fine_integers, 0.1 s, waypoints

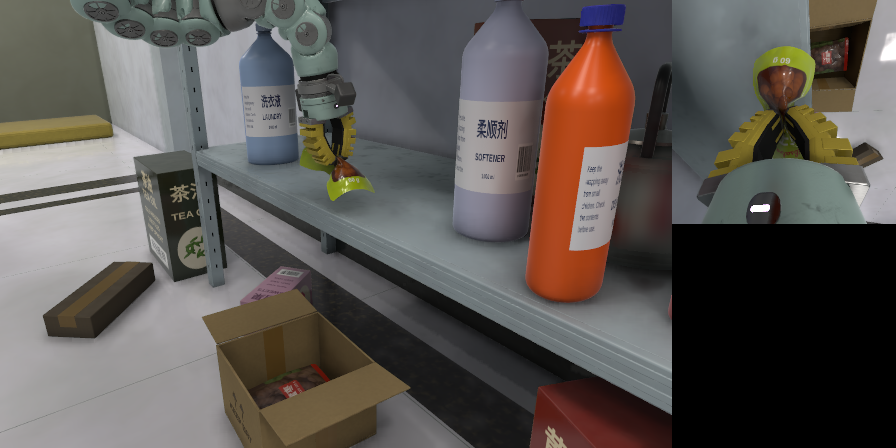R 546 110 494, 15 6 -99, -87 -46 -17, 4. Camera 471 -644 651, 9 93 -34, 99 -11 -3
54562,11020,49380,-25671,15584,-1482,368

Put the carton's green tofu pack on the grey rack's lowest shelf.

58016,13024,48680,-25608,15557,-1480,366
